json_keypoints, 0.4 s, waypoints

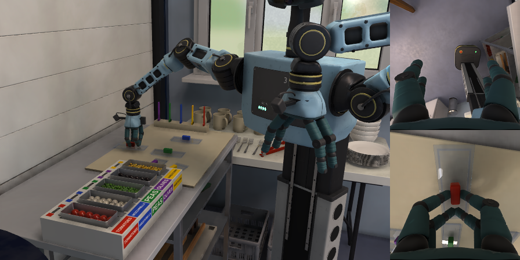R 146 -716 44, 0 0 -100, -80 -60 0, 10, tips 18 -13 130, 19 14 131, -19 5 128, -19 -6 127. L 347 220 338, 0 0 -100, 0 -100 0, 112, tips 19 66 131, 19 -66 131, -19 -66 131, -19 66 131. Base. Camera 965 608 619, -63 -71 -32, -75 66 1
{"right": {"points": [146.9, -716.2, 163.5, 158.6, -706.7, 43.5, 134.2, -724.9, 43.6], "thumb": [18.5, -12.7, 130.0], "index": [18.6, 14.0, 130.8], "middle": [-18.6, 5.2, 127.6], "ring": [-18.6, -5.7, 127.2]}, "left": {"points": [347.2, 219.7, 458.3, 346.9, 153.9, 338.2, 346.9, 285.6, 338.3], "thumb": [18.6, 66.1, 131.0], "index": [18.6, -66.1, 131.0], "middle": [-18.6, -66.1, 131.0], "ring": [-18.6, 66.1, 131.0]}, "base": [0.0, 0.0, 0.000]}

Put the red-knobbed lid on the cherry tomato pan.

{"right": {"points": [146.4, -716.3, 170.2, 153.8, -709.8, 50.2, 137.8, -721.8, 50.2], "thumb": [18.4, -2.5, 126.3], "index": [18.6, -4.5, 122.8], "middle": [-18.6, -3.3, 123.9], "ring": [-18.6, 2.5, 123.7]}, "left": {"points": [347.1, 219.7, 458.3, 346.8, 153.8, 338.3, 346.8, 285.5, 338.3]}, "base": [-0.1, 0.0, 0.000]}
